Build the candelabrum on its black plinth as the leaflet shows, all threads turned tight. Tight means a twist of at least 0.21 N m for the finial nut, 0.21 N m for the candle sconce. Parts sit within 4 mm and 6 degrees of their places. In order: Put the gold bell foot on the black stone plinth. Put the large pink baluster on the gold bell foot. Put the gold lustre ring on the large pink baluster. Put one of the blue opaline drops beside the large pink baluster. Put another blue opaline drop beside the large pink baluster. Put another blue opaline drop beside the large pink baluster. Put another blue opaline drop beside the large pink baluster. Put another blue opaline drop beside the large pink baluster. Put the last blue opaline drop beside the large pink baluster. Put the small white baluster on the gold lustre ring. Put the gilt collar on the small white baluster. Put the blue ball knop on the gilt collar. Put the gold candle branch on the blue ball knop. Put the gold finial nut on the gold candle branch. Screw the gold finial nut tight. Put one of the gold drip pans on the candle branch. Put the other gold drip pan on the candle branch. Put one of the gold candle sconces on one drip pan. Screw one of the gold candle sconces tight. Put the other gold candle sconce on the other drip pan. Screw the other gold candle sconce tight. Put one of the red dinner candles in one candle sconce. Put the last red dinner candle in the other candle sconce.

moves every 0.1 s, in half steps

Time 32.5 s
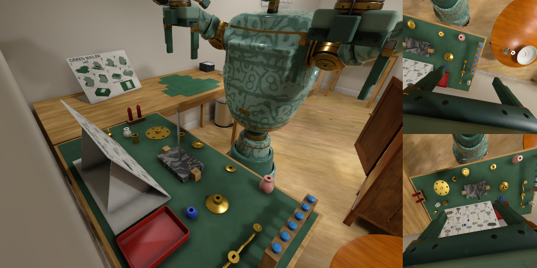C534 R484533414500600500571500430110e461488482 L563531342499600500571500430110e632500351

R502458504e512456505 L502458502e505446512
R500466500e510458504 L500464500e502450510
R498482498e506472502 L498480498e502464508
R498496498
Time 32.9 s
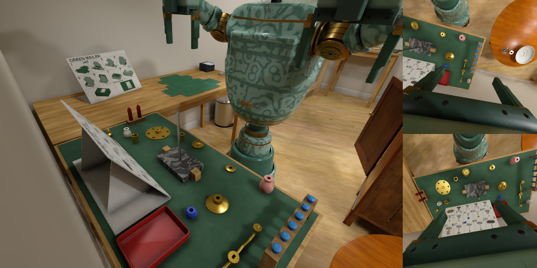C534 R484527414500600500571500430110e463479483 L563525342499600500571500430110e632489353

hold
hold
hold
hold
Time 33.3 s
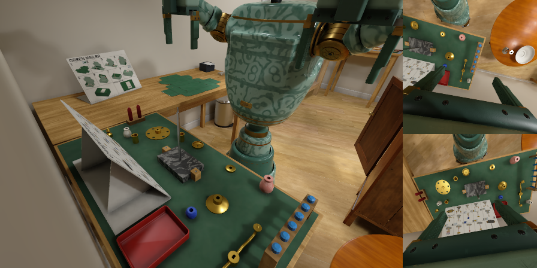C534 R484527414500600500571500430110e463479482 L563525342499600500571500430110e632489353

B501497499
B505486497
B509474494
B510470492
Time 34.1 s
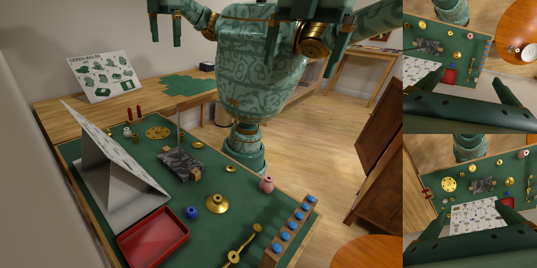C534 R472527422499600500570500428110e451479491 L549525348499600500570500428110e618489358

hold
hold
hold
hold
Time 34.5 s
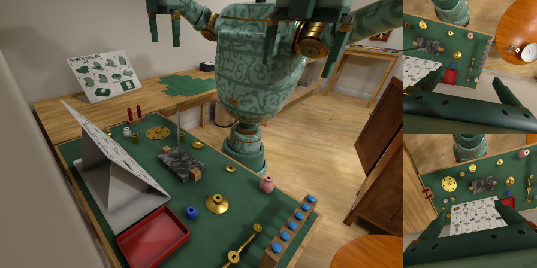C534 R471527422500600500570500428110e451479491 L547525348499600500570500428110e618489358

hold
hold
hold
hold
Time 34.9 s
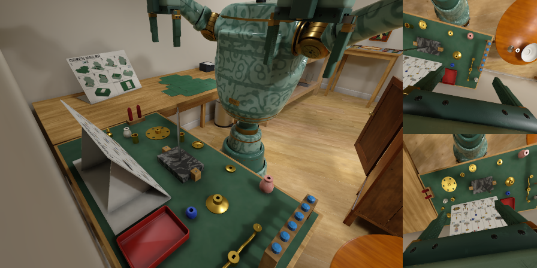C534 R471527422500600500570500428110e451479491 L548525348499600500570500428110e618489358

R504500500
R508502496498498496500
R514504493494496492500
R521504489491494486500e494508502
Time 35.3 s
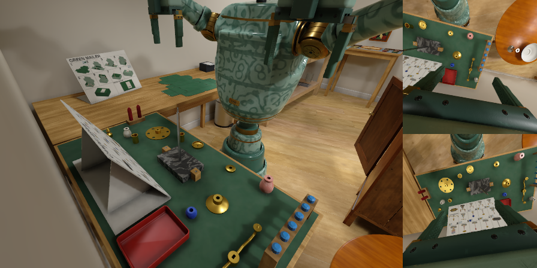C534 R473528421504600497571495430110e451480491 L548525348499600500570500428110e618489358

R531506484489492483500e494510500
R539504480487492479500e490518498
R547502478485492473500e486524501
R555500475480492467500e484526505
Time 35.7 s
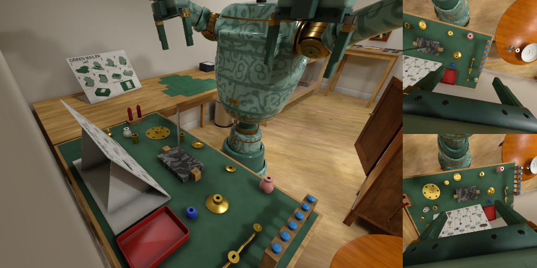C534 R482529416522597487573475436110e449484491 L548525348499600500570500428110e618489358

R563492473478494463500e482532505
R569482471476496457500e482534505
R571472469474498451500e482536505
R571458469471502447500e480542507
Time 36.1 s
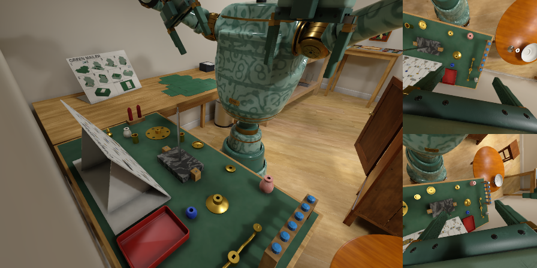C534 R498524409553580471560441446110e445491491 L548525348499600500570500428110e618489358

R567442469471506441500e480544509
R559426469473512435500e481548511
R545412470475516431500e479554511
R525402471477522429500e483554513
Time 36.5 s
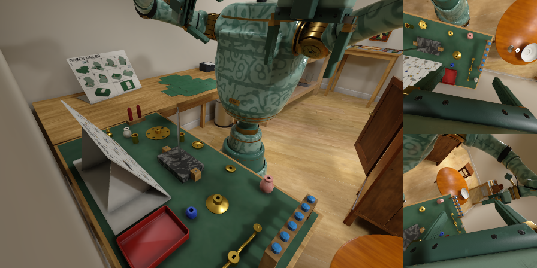C534 R509507402578540452518412456110e441500493 L548525348499600500570500428110e618489358

R501396470480528425500e485554515
R473394471484532421500e485556521
R445400475490536418500e487560521
R419412474496540418500e489560523
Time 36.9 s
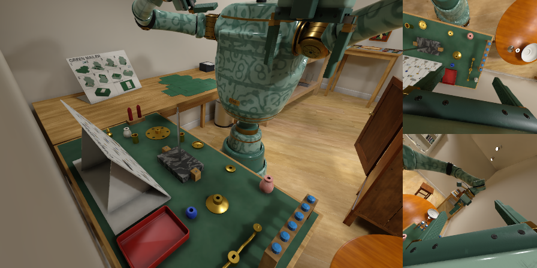C534 R501485395571489430455416469110e438512497 L548525348499600500570500428110e618489358

R395432475500542418500e491558524
R373456480506544420500
R359488487514546421500
R356516495520546423500e499556530
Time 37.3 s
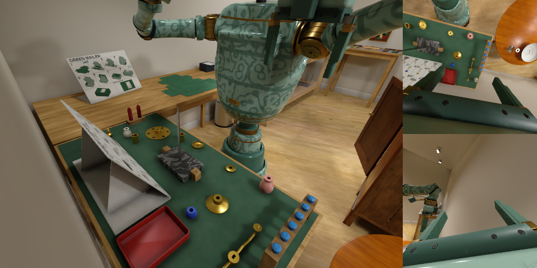C534 R473478391527464411409460488110e437523503 L548525348499600500570500428110e618489358

R356546501524546427500e501556528
R362576511531546430500e503552530
R375596522535544436500e505548530
R392612535539540442500e507542530
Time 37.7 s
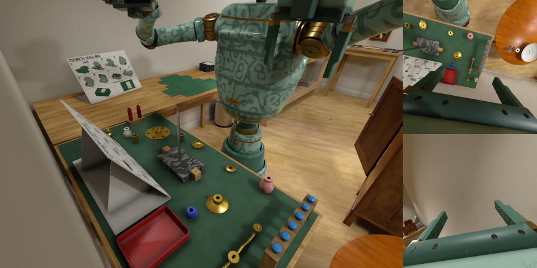C534 R444496395481485403402509517110e437534510 L548525348499600500570500428110e618489358

R408626547544538448500e508538534
R429628558546534456500e508534532
R447630567548532460500e508530534
R464624574548526466500e509526530
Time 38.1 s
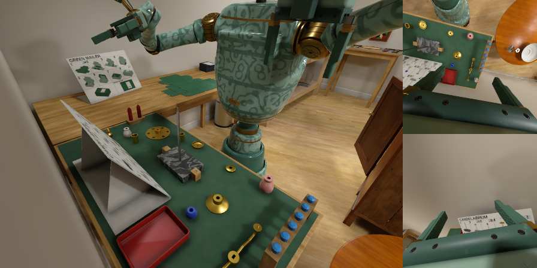C534 R430524408460527413416528547110e439542518 L548525348499600500570500428110e618489358

R476614579549522472500e510524532
R486604583547518476500e509520528
R494592582545514478500e509518528
R500580580543510482500e509516524
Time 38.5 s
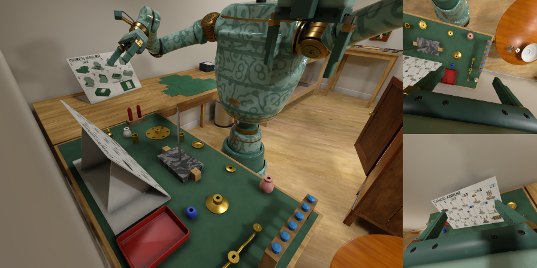C534 R427546426458561433428523565110e441547525 L548525348499600500570500428110e618489358

R504568578541506486500e509512524
R506558574538504490500e507508522
R507548568534502492500e507510520
R507538560528502495500e507510516
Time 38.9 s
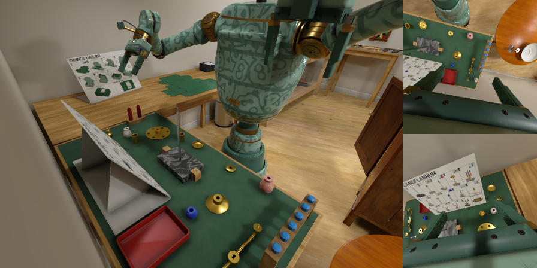C534 R428557442461579452431510571110e443549530 L548525348499600500570500428110e618489358

R505530552524500495500e507506514
R504522542522500497500e503502512
R504516534518498497500e502500508
R503512526512498497500e502502506
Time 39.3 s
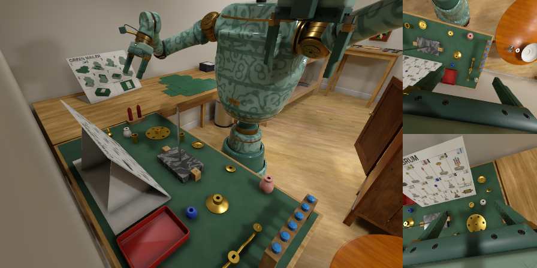C534 R429562450464585463430501571110e445550533 L548525348499600500570500428110e618489358

R503508518508500500500e502502504
hold
hold
hold
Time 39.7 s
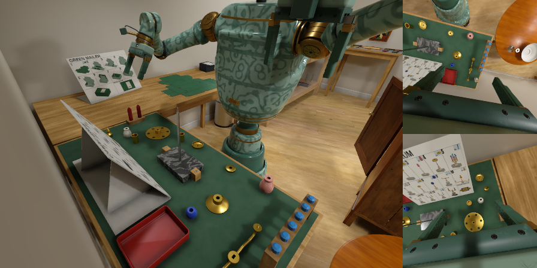C534 R429563452463586465430499572110e445550534 L548525348499600500570500428110e618489358

L496520504504516496460
L490544510508536492460
L487564513509550488460
L485574515507558486485
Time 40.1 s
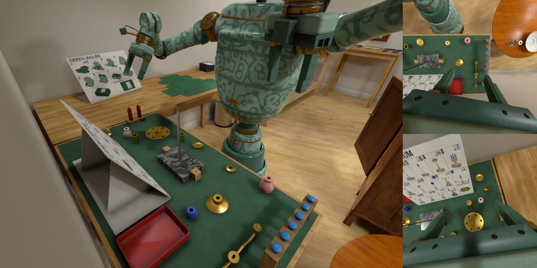C534 R429563452463586465430499572110e445550534 L545536350508600504546500411060e614492355

L483578515505562484500
L483578515505564484500
L485578513503562482500
L485578511499562482500
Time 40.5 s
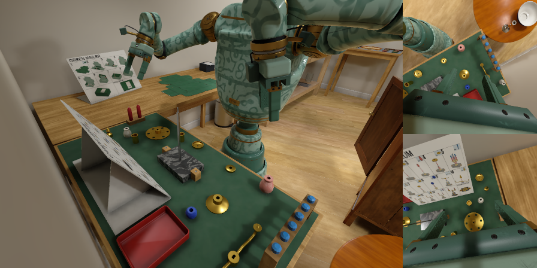C534 R429563452463586465430499572110e445550534 L541554353523597499499500400060e603500352

L482576509497564482500
L482576509495564482500
L480578509493562482500
L480578507491562484500
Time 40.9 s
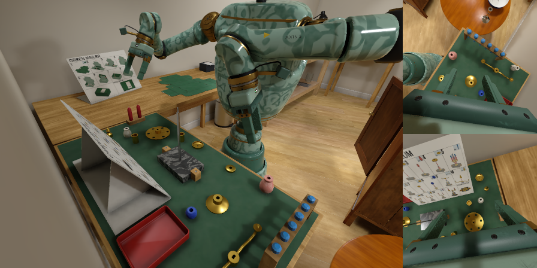C534 R429563452463586465430499572110e445550534 L537572355532593482451500413060e591510350

L478576505489562487500
L478576505487562489500e464568504
L476576507483564489500e472574505
L474576507482564491500e478576509
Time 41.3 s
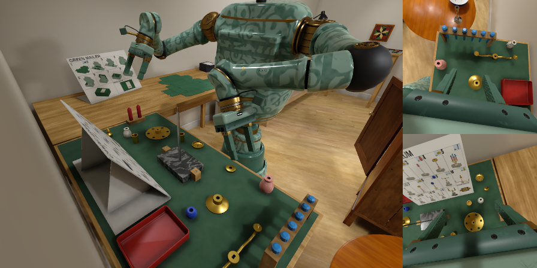C534 R429563452463586465430499572110e445550534 L532589356527586457416499446060e583524351

L472576505482564493500e487580513
L470576507482562495500
L470576507480562497500
L470574507480562499500
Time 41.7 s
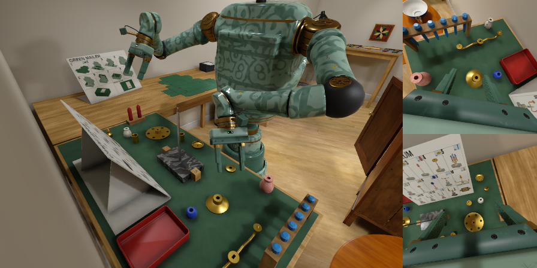C534 R429563452463586465430499572110e445550534 L525607357505578437400500491060e581542354

L470570509482560503500
L472562509484552505500
L482540507490536504500
L492520502494520502500
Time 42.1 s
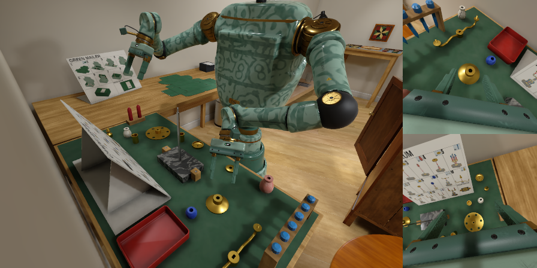C534 R429563452463586465430499572110e445550534 L520618359482571432403499525060e583551357

L498508500
L500502500500502502500
L500500500
hold
hold
